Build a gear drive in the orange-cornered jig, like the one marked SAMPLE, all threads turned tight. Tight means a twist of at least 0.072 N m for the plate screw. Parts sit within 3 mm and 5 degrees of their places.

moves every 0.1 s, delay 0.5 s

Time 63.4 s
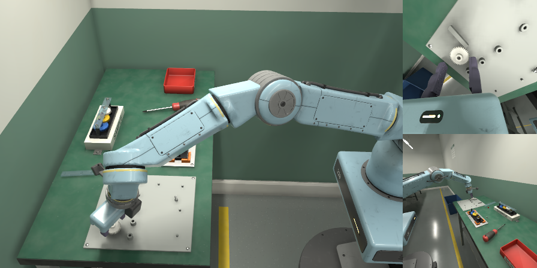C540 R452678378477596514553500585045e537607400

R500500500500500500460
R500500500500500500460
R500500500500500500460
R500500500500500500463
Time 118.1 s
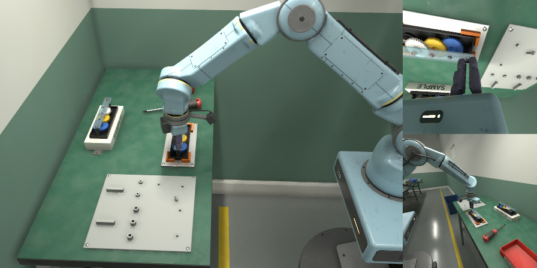C540 R485673436499600501522501402007e554578438

R499501501499555500500
R499501502499556500500
R500501502500556500500
R500501502500556500500
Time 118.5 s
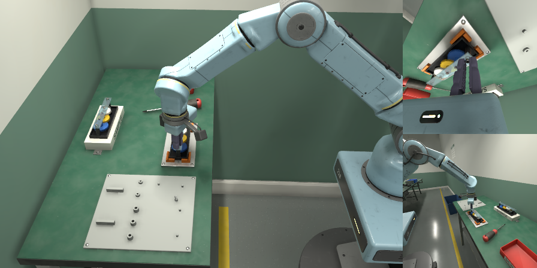C540 R484673437499600501433500426007e552578428

R500501502499555500500
R501501502499556500500e497504485
R501501502500556500500
R501501501500555500500
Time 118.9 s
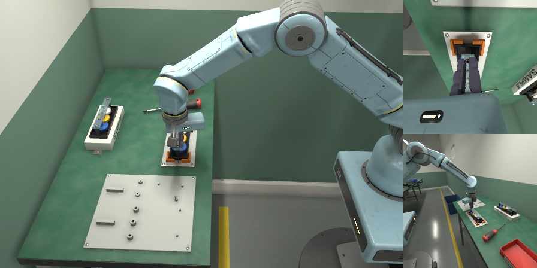C540 R483673437499600500400499491007e551578422

R501501501500557500500
R501501500500555500500
R501501500500546501500
R501501500500526501500
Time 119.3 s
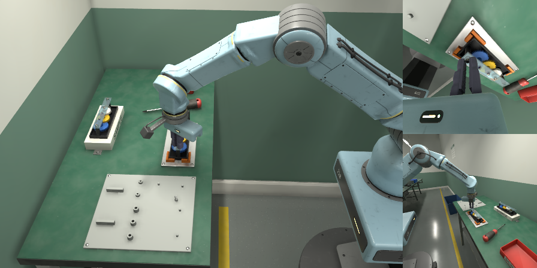C540 R484673438499600500435499576007e549580412

R500501500500507500510
R500501501500500500506
hold
R500501500
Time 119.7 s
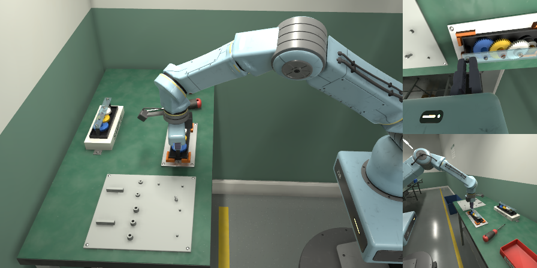C540 R484673438500600500504500600007e548583405

hold
hold
R500501501
R500501502500496499500
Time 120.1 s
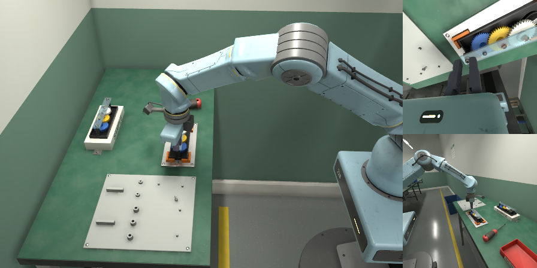C540 R485673438499600500526500596016e548584402

R499501502500476499500
R498500500500455500500
R497499499500446501500
R497500499500445500500e504493523
R497500499500444500500
R498499499500443500500
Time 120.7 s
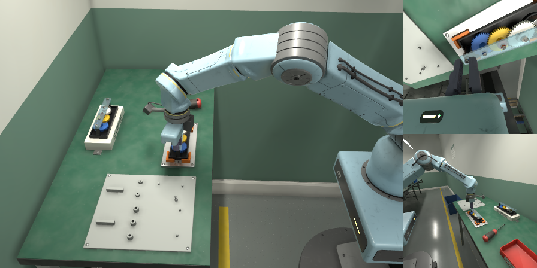C540 R485673439499600500524500597013e547584403

R498500497501443500500
R499500497501444500500
R500500497500445500500
R500500497500445500500
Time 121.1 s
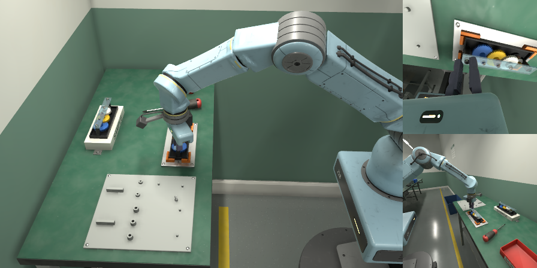C540 R484673438499600500442499582013e549580414

R501500497500445500500
R502500497500443500500
R502500498500444500500
R502500498501444500500
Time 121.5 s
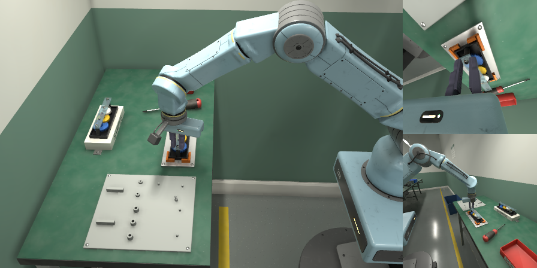C540 R483673437499600501400499508013e550579421

R503500499501444500500
R503500499500445500500
R503500500500443500500e504502521
R503500500500444500500
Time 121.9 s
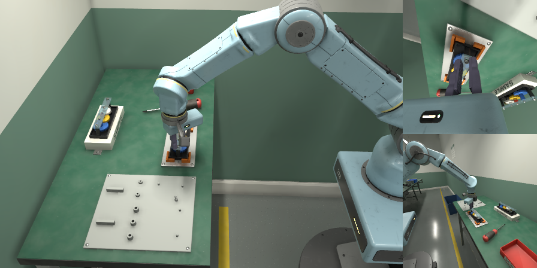C540 R483673436499600500427499431013e552578429

R503500501500444500500
R503500502500444500500
R502500503500445500500
R501500503500447500500
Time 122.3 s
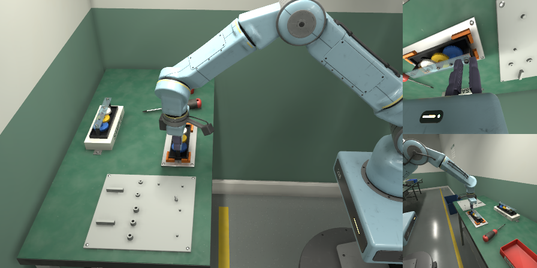C540 R484673436499600501494500400013e553578434

R501500503500446500500
R501501503500447501500
R500501503500447500500
R499500503500448500500
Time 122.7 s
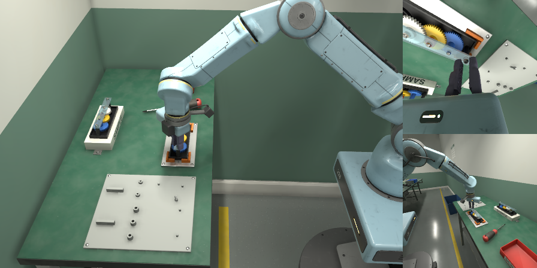C540 R485673436499600500572501430013e555579442

R499500502500449500500
R499500502500450500500e501512520
R498500502500449500500e501523532
R497501502500448500500e501532537
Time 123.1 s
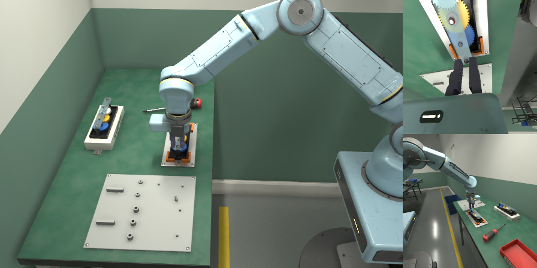C540 R486673438499600501599501514013e556582451

R497500501500455500500e500531530
R498499500500476500500
R499500499500494500487
R500500498
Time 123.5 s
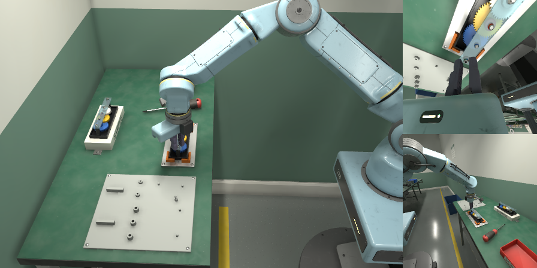C540 R486673438499600501567500574013e556585456

hold
R500500500500500500500
hold
hold
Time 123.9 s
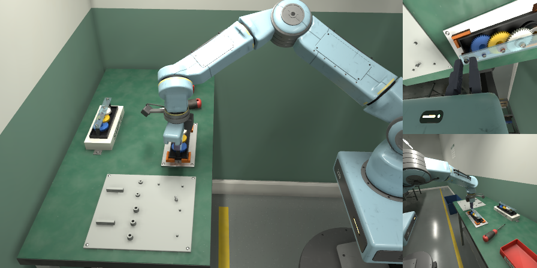C540 R485673439499600501513499599013e556596468

hold
hold
R501501500500522500500e500486488
R502501500500544500500e499471471
